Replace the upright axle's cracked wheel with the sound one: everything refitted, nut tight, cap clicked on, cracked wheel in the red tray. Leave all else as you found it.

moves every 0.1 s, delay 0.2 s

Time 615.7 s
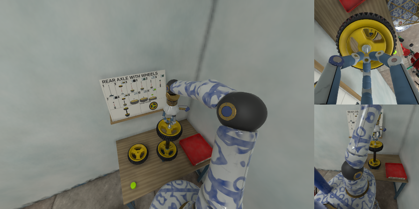C539 R517631371500600500437500422012t500486646i512507646m489507646e546544299

R493499496500498500500
R484499490500496500500
R472500483500493500500
R464502478500491500500
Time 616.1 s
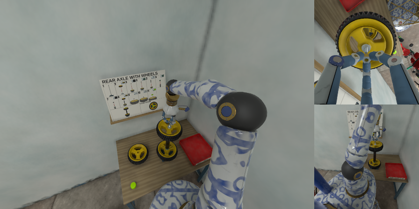C539 R517631370500600500438500422012t500486646i512507646m488507646e545544298

R459504475500489500500
R456508474500489500500
R459518475499489500500
R463527478499489501500e492507513
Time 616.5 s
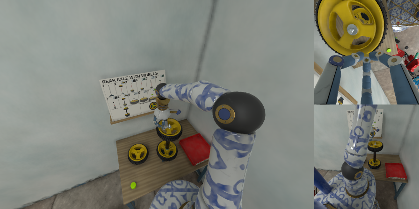C539 R501632361500600501449501414012t500486646i512507646m488507646e541542296

R469536482500489501500e493510518
R473541484500488501500
R475544485500488501500
R477545486500489500500
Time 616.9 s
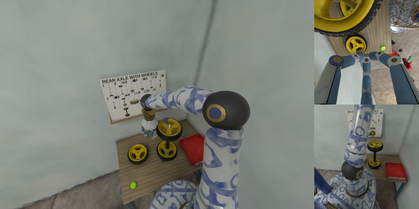C539 R487641352500600500462500408012t500486646i512507646m488507646e536544300

R478546487501489500500
R478546487501489501500
R478545486500489501500
R478545486500489500500
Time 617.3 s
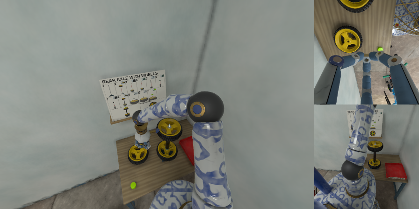C539 R475663345501600500481500402012t500486646i512507646m488507646e529552311

R478546487501488500500
R478546487501488501500
R478545486501489501500
R478545487501489501500
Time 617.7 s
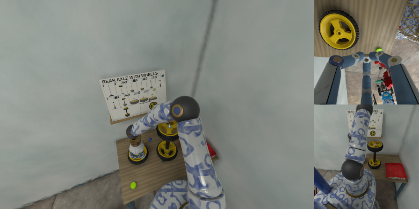C539 R465683339501600499498499400012t500486646i512507646m488507646e518563320

R477545487501489500500
R478545487501489500500
R480546488501489501500
R483546490501489501500
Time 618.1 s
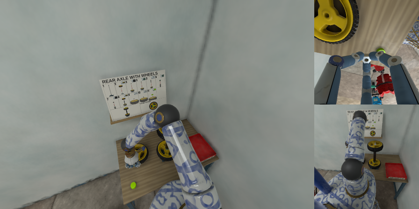C539 R455703333501600500515499401012t500486646i512507646m488507646e504577325

R487542493501490501500i487494493
R493536497501492501500
R498526500501495501500
R500518501500497500500
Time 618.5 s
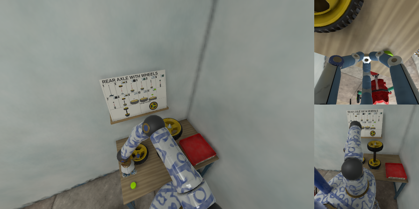C539 R448723328501600500531499405012t500486646i512507646m488507646e492593327

R500512500500499500500
R500510501
hold
hold
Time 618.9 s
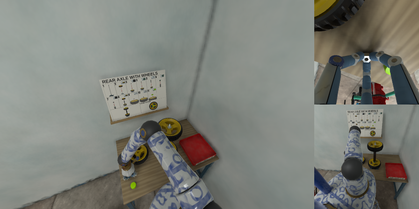C539 R447732328500600500536499407012t500486646i511508646m488507646e489601327

hold
Rt500504498i494496497m506496497
R500501500t500499500i499500500m501500500
Ri501500500m499500500
Rt500499500i501501500m499501500
Rt500498500i502501500m498501500
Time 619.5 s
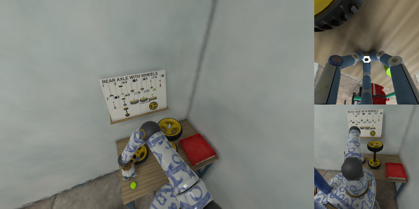C539 R447733328500600500536500407013t500485646i512508646m488507646e489601327

R501500501t500497500i502502500m497502500
R501497501t500490500i509505500m491505500
R501492500500501500500t500483500i516508500m484509500
R500483500500503500500t500482500i517508500m483509500
R501474501500507500500t500482501i517509501m483509501
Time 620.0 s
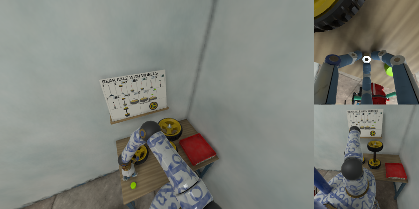C539 R447732328500600500536500407026t500478646i517511646m482511646e489601327

R504464502500515500500t500483501i516509501m485509501
R507455505500523500500t500486500i514508500m487508500
R512451508500527500500t500491500
R517452510500528499500m495503500
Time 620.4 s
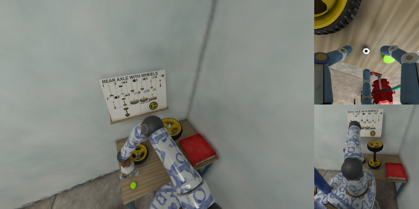C539 R448719329500600501520501402071t500455647i537522647m463522647e492591326

R519452511499528499500
R519452511499528500500
R520452512499528500500
R520451512499529499500
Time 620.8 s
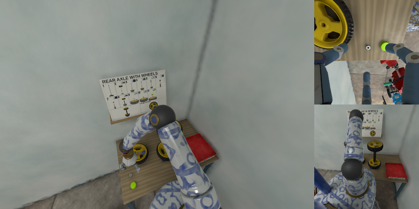C539 R455698333500600501478501402085t500449647i544526646m456526647e502573322

R520451512499529499500
R520452512499528499500
R520452512499528500500
R520452512499529500500
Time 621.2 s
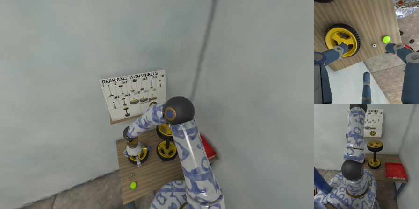C539 R464677338500600501440501420086t500449647i544526646m456526647e513558314

R519452511499529499500
R519452512499528499500
R521452513499528499500
R523454514500528500500
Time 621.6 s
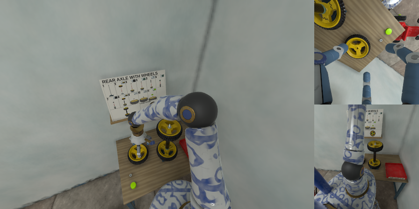C539 R472657343500600501412500453086t500449647i544526646m456526647e522547303

R529460517500528500500
R535466520499529500500
R540475523499529499500
R543483525500528499500
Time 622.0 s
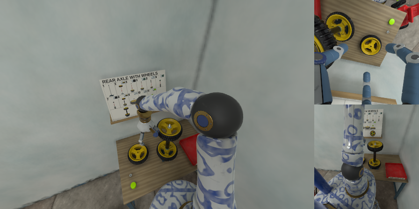C539 R483638350499600501400499493086t500449647i544526646m456526647e528541293

R544492527500528499500
R544499528500528500500
R541504527500526500500
R537505524500523499500
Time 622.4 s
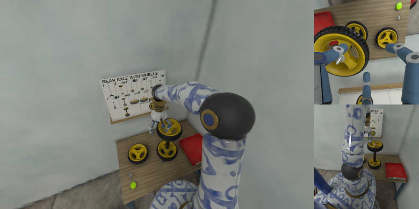C539 R502632361500600500406500535086t500449647i544526646m456526647e532540291

R527504518500517499500
R518503512501511499500
R509502505501506500500
hold
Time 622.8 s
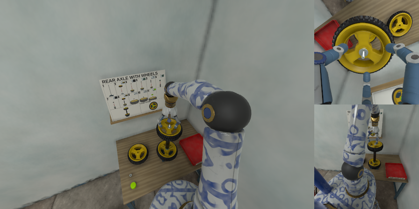C539 R516634370500600499421500562086t500449647i544526646m456526647e535542297

hold
hold
R500499500
R500501500t500503500i497498500m502498500
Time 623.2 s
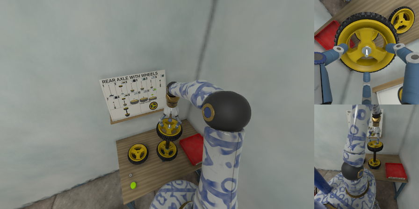C539 R517634371500600500424500564086t500449647i544526646m456526647e536543297

R500507500500499500500t500508500i493496500m507496500
R500515500500498499500t500512500i489494500m510494500
R500520500500498499500t500512500i490494500m510494500
R500522499500498500500t500512500i490494500m511494500
R500519500t500513500i490494500m511494500
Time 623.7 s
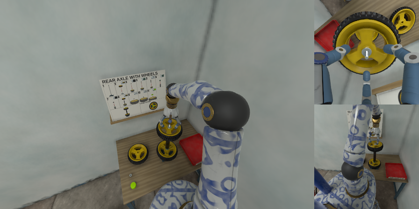C539 R517637371500600500423500563073t500456647i539522646m461522647e536543298

R500515500t500511500i490494500m511494500
R500508500t500506500i496498500m505497500
Rt500503500i496498500m504497500
Rt500505498i496497498m505497498
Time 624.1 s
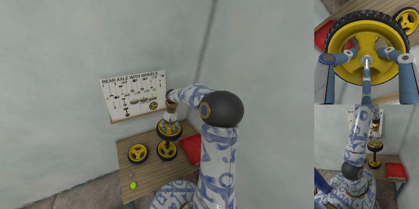C539 R517646371500600500421500562044t500472647i527516647m474515647e536545302

Rt500511496i488493495m513492494
Rt500517493i481489491m520488490
R500500500t500517493i480488491m521488490
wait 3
R500496500i480489491
R500492500
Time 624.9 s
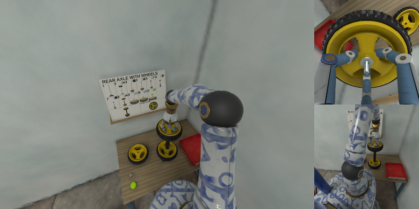C539 R517646371500600500421500562038t500474646i524514646m477514646e536545302

R500486500
R500480500
R500475500
R500474500
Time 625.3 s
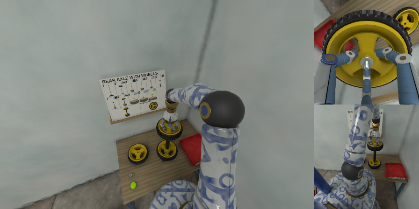C539 R517643371500600500421500562038t500474646i524514646m477514646e536545300

R500473500
R500474500
R500478500
R500484500
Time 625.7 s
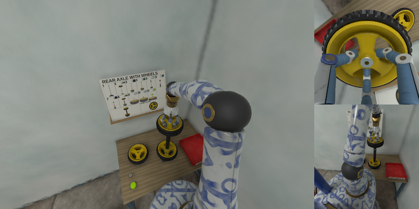C539 R517632371500600500421500562038t500474646i524514646m477514646e536542297

R500490500
Rm520487490
hold
hold
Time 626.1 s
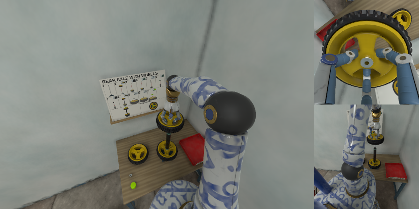C539 R517625371500600500421500562038t500474646i524514646m477514646e535541295

R495497493
R489494483
R482491472
R477491465
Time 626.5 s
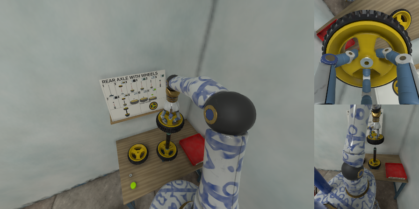C539 R516625369500600500421500562038t500474646i524514646m476514646e535541293

R474496463
R474503466
R479512474
R484520481
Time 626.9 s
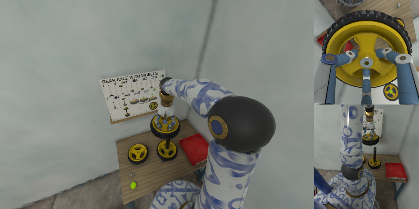C539 R509622358500600501421500562038t500474646i524514646m476514646e533537282

R490525488
R494527492
R495527493
R495527493
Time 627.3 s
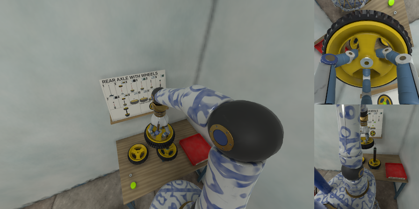C539 R500630347500600500421500562038t500474646i524514646m476514646e531536279

R495527492
R495527492
R496527493
R496527493
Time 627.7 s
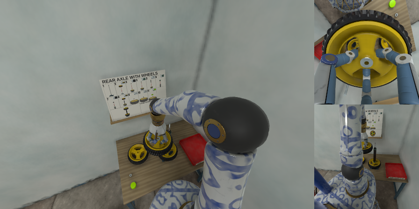C539 R497643344500600500421500562038t500474646i524514646m476514646e530537283

R495527493
R495527493
R495527493
R496528492
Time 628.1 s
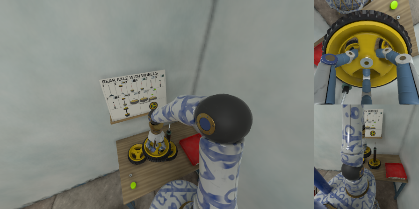C539 R495655341500600500422500562038t500474646i524514646m476513646e528539289

R495527492
R495527493
R495527493
R495527493
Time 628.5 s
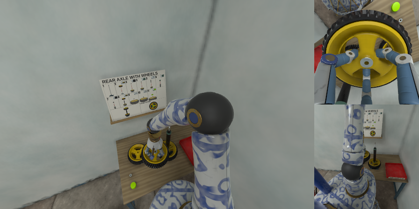C539 R493668338500600500422500562038t500474646i524514646m476513646e525543296

R496527493
R496527492
R495527492500499500500
R495527493
